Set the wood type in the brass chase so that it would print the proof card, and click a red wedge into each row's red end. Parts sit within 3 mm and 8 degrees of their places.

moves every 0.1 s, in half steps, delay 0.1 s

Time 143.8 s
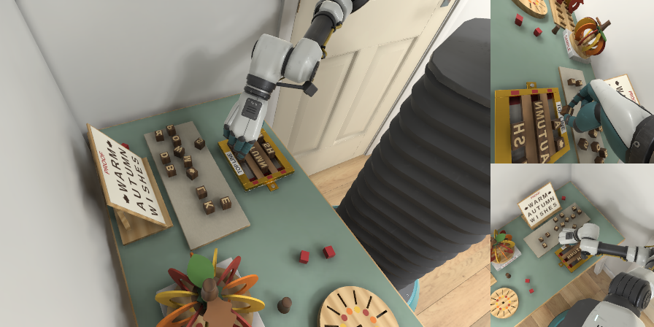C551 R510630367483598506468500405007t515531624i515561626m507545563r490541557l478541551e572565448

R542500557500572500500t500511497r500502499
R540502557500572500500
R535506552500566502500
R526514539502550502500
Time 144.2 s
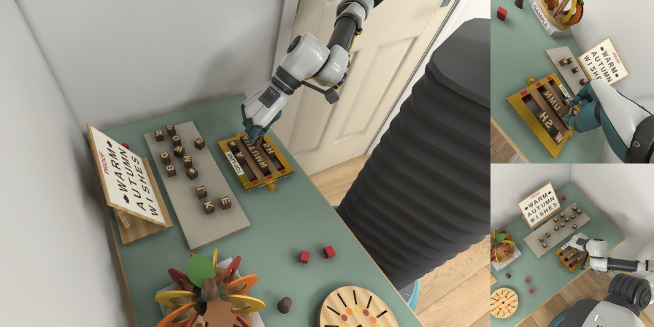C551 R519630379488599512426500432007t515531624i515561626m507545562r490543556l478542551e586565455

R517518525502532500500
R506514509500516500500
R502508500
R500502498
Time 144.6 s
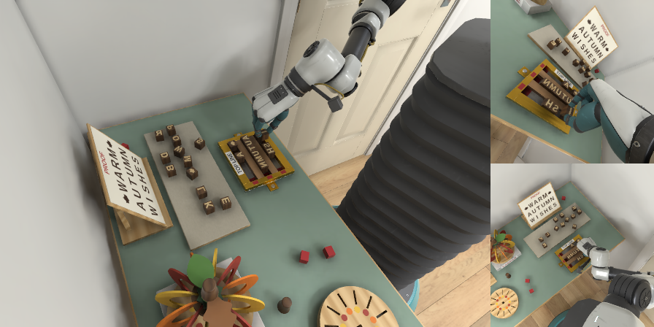C551 R523633386491599515411499454007t515531624i515560626m507545562r490543556l478542551e596569453

hold
hold
hold
hold
hold
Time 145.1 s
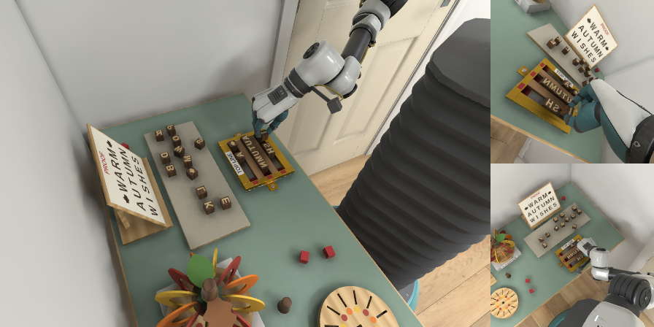C551 R523634386491598515411499454007t515531624i515560626m507545562r490543556l478542551e597569452

R499498494
hold
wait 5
R502500498
R502504500
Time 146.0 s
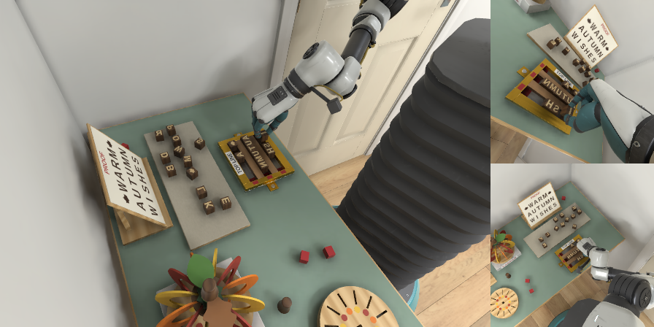C551 R523634386491599515411499454007t515531624i515560626m507545562r490543556l478542551e597570452

R502508502
R502510500
R502510498
R499510496
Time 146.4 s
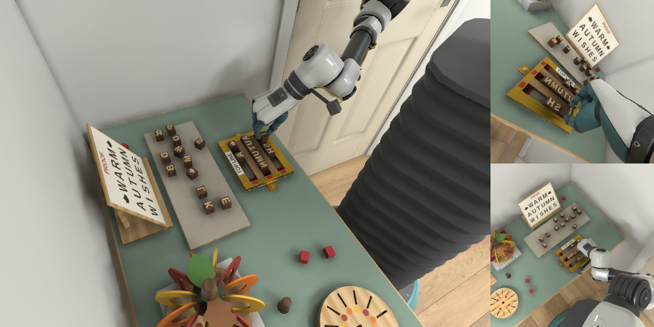C551 R523635386491598515411499454007t515531624i515560626m507545562r490543556l478542551e598570451

R499510496
R499508496
R500506498
R500504500
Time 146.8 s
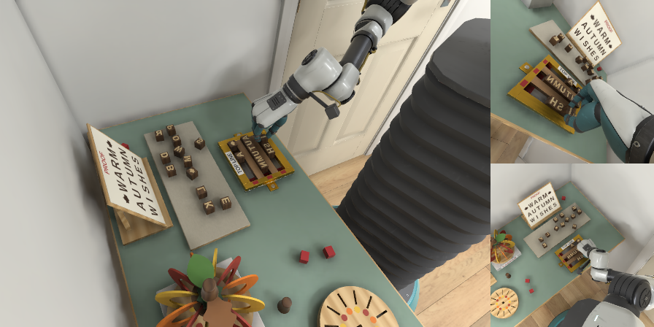C551 R523638386491598515411499454007t515531624i515560626m507545562r490543556l478542551e599572450

R498504500
R498504502
R498504500
hold
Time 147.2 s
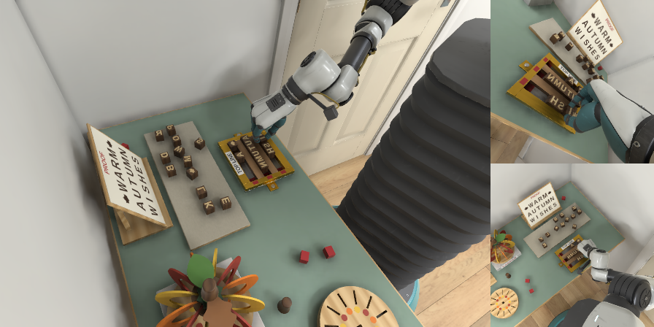C551 R523639387491598515411499454007t515531624i515560626m507545562r490543556l478542551e599572450

Rt502512497i502488496
hold
hold
Rt501506498i501494498
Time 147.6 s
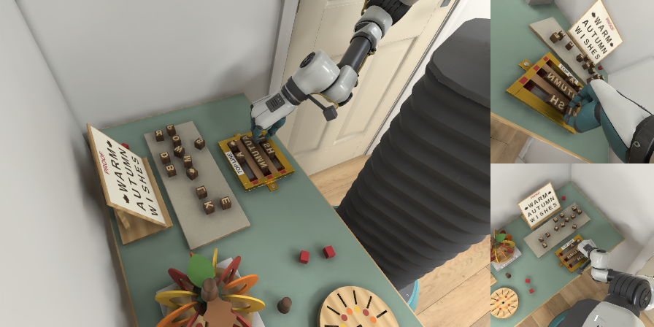C551 R523640387491598515411499454007t515531624i515560626m507545562r490543556l478542551e599572449

R502500498t499500500i500500501
Rt500498500i500502500
Rt500496500i500504500
Rt500495500i500507499m500500502r500499502l500499501
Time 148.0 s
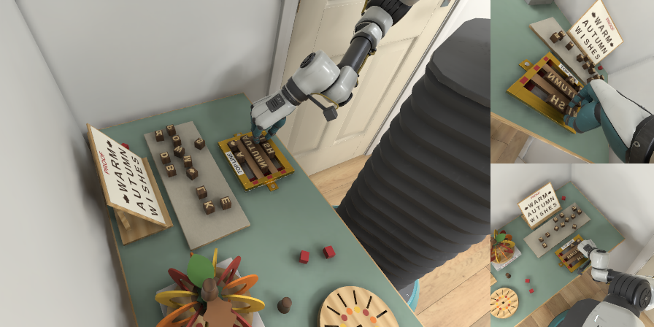C551 R523640387491598515411499454010t515529624i515562626m507545562r490543556l478542551e600572449

Ri499507499m500499507r500496504l501497503
R499498496t500499500m500499505r500499505l501498505
R499490496i499501500m499500506r500499503
R499476496i500500501m499500503r500501505l500500502
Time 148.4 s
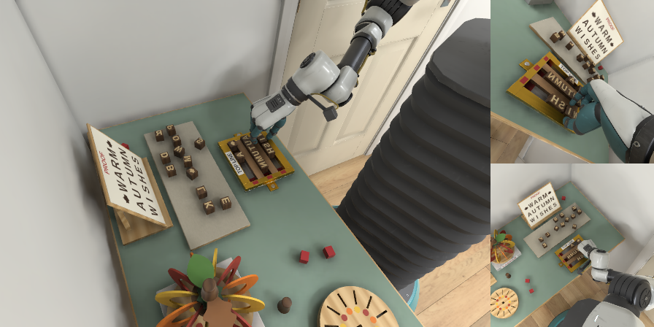C551 R523640387491598515411499454016t515525624i515568625m507544567r490541559l479539554e600572449

R489466498498508498500l500500502
R469460498497524496500m500500502
R445466499493540495500m500500502r500500502l501500502
R422478498489556496500m500500502
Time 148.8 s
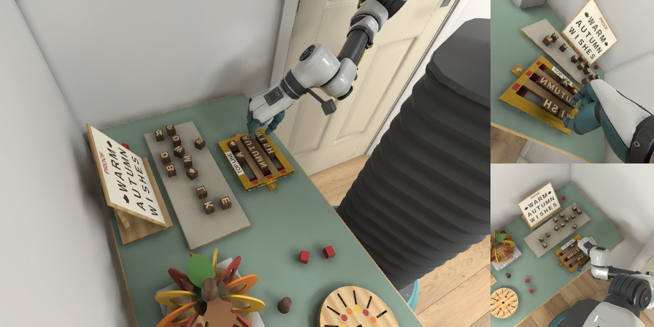C551 R520634387494599514408500461016t515526624i515569626m506544570r490541564l478539557e594570452

R410492500489564496500m500500502r500499501l500500502
R408496499487568499500m500500502r500499501l500500502
R410496498488568502500m500500502
R410496500489568504500
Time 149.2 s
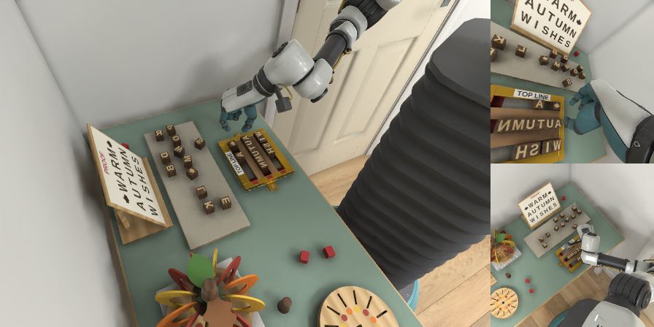C551 R502632387501600506400501504016t515526624i515568626m506544573r490541565l478539559e581575442

R410498500489568504500
R410498500489568506500
R412498500489568508500
R412496500492566510500
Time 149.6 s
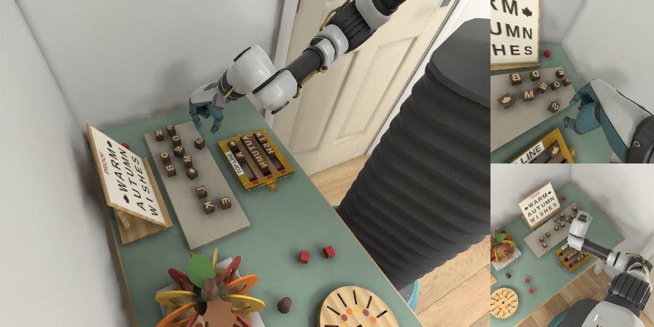C551 R483632387499600497414501551016t515526624i515568626m506544574r490540566l479539560e570581425

R414498499492566510500
R418498498494562511500
R430500498496556511500
R447498499498544509500
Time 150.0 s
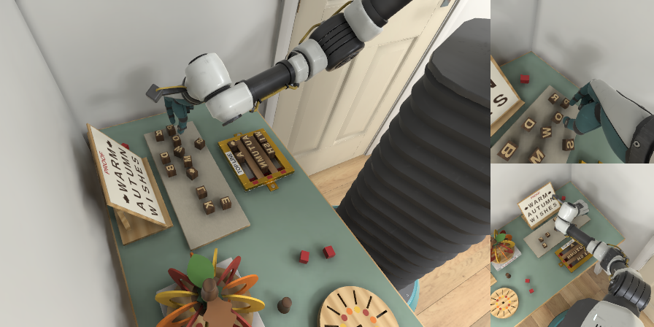C551 R464632387490599493447501585016t515526624i515568626m506544574r490540566l479539560e557580403

R465500499499528506500
R485500499501512504500
R500502500
hold
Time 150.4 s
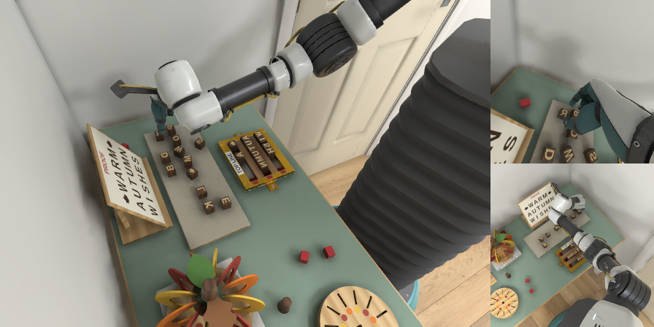C551 R456633387484599495468500595016t515526624i515568626m506544574r490540566l479539560e548574390

hold
hold
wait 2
R504494501
hold
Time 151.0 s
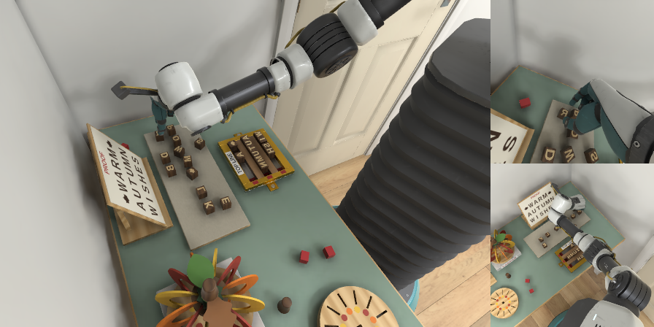C551 R456633387484599495468500595016t515526624i515568626m506544574r490540566l479539560e549574390

hold
R504496501
hold
hold
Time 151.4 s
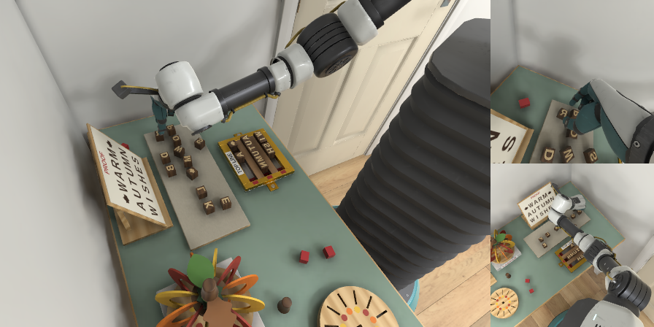C551 R456633387484599495468500595016t515526624i515568626m506544574r490540566l479539560e549574391

R498506498498502500500
R493516497
R497520496
R502518498
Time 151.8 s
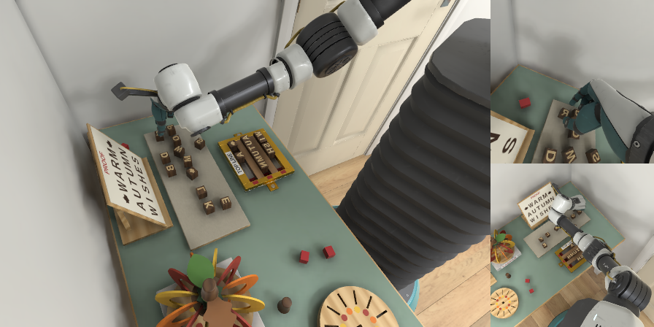C551 R455635387484599494469501595016t515526624i515568626m506544574r490540566l479539560e548573389

R502514500500500502500
R502506500
hold
R504498499
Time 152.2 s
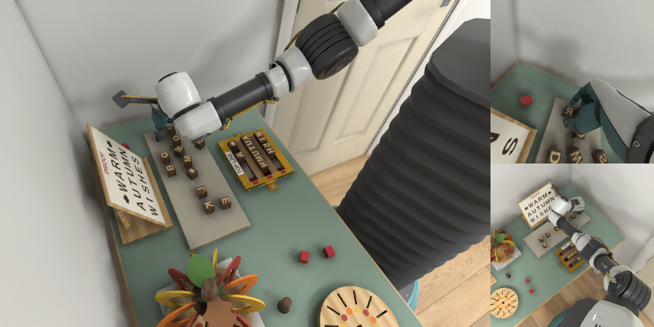C551 R455639386484598494469500595016t515526624i515568626m506544574r490540566l479539560e547573386

hold
hold
hold
R502496502t500505500i500493500
hold
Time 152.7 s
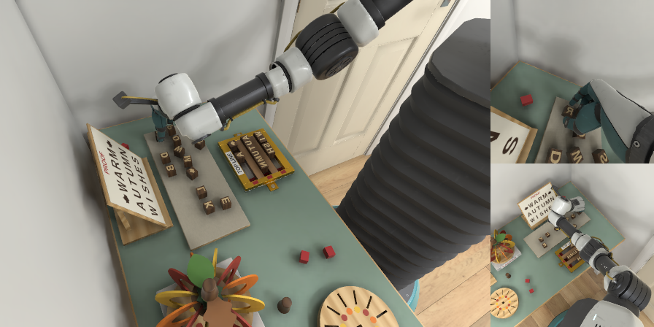C551 R455639386483598494469500595015t515526624i515568626m506544574r490540566l479539560e547573386

Rt500505500i500493499
Rt500504500i501493499
Rt500501499i500496499
Rt501506498i501492498m500500499r500500499l500500499
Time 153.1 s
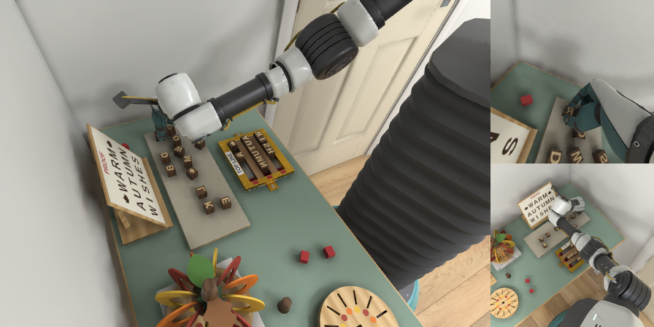C551 R455639386483598494469500595008t515529625i515561626m506544574r490540566l479539560e547573386

Rt501511496i502489496m500500497r500500497l501500497
R504490499t501513496i502488496
R504478499m500500497r500500497l501501497
R504466501m500500497r500500497l501501497
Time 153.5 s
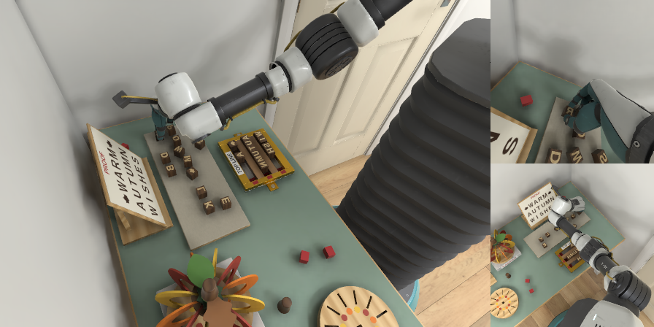C551 R455639386484598494469500595007t515530624i516560625m506544571r490540563l479539557e547573386

R502456502m500500497
R510458498500492500500m500500497r500500497l500500498
R527468492500478500500
R548482484500460500500m500500497r500501497l500500498
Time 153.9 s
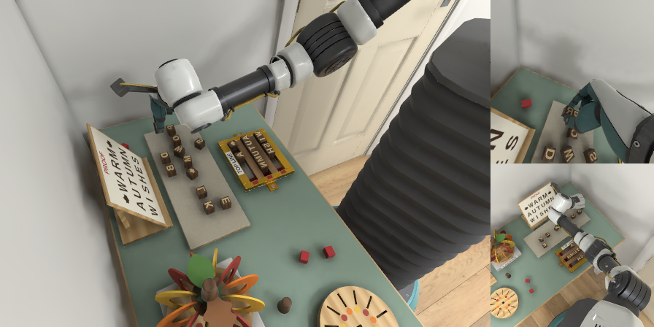C551 R456631386484598494465500594007t515530624i516560625m506544568r490540560l479540554e549574391

R563490481500446500500
R571494477500436500500
R574496474500432500500t502512497m500500497r499501498l500501499
R576496472498432500500
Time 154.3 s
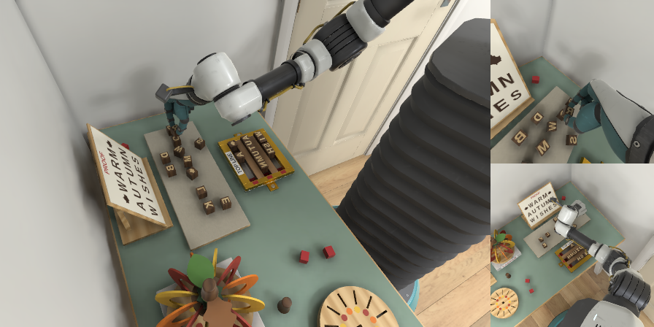C551 R469630382487599488431500572007t515530624i516560625m506544565r490541558l479540552e561581408

R576496472498432498500
R576498472500430498500m500501499r500502499l500501499
R574498473500430500500
R574498471498432500500
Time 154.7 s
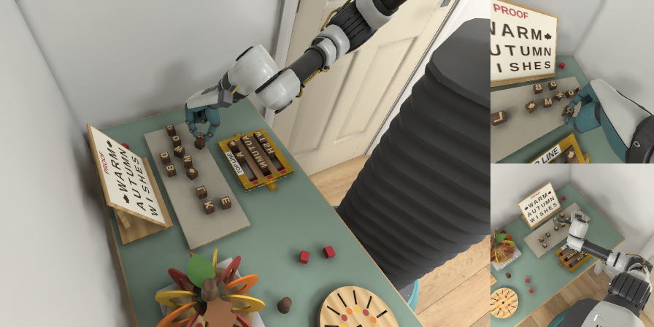C551 R485630376495599484405500530007t515530624i516560625m507545563r490543556l478541551e572581427

R574496471498432498500
R574498471498432498500
R572502471498432500500
R564508475500440500500
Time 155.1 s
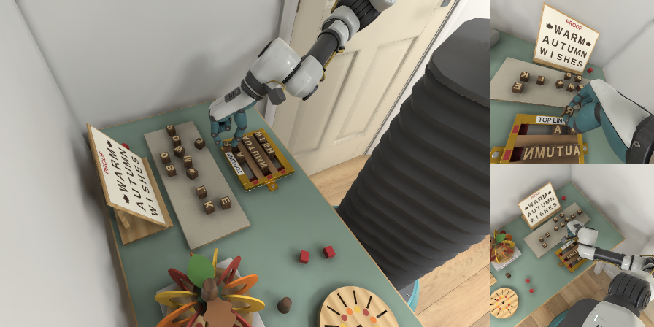C551 R501630371503598483402500482008t515530624i516560625m507545563r490543556l478542551e578574442

R547514480500456500500
R528516486500472498500
R511514492
R501506496
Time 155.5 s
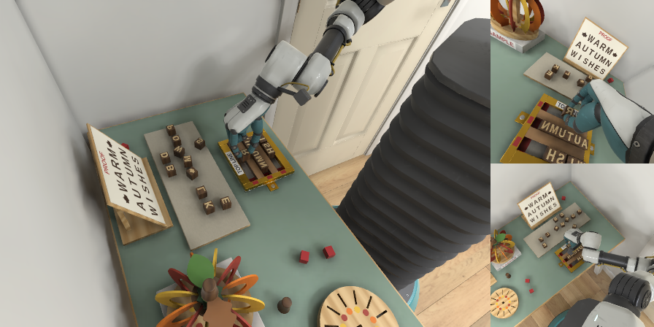C551 R510633367508599485411501454008t515530624i516560625m507545563r490543556l478542551e580571446

hold
R500498498500500500500
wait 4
R499500496
hold
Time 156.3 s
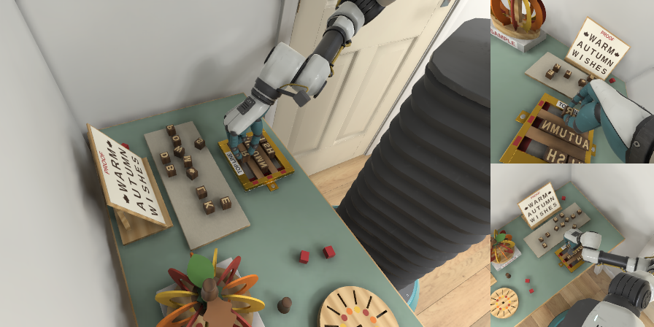C551 R510634367509598485411501454008t515530624i516560625m507545563r490543556l478542551e580572446

hold
hold
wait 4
R502502498499500504500
R502506498
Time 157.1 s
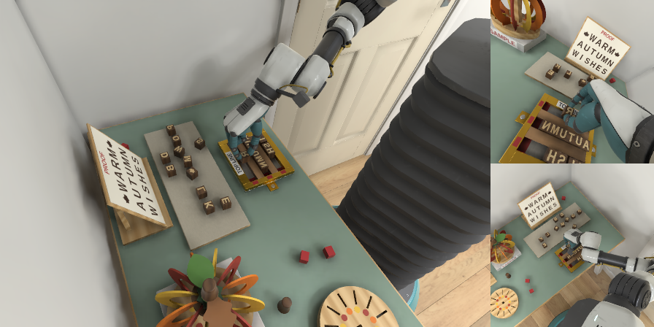C551 R510634367508598485411500454008t515530624i516560625m507545563r490543556l478542551e581572445

R502508498498500502500
R499508496
R500510498
R502510498
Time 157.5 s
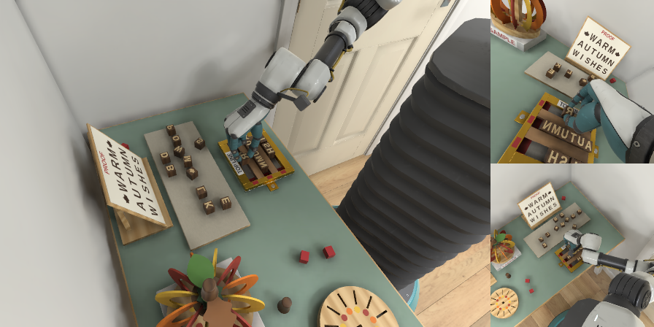C551 R510636367507598484411498454008t515530624i516560625m507545563r490543556l478542551e583574444

R502510498
R500508498
R500504500
R498504502
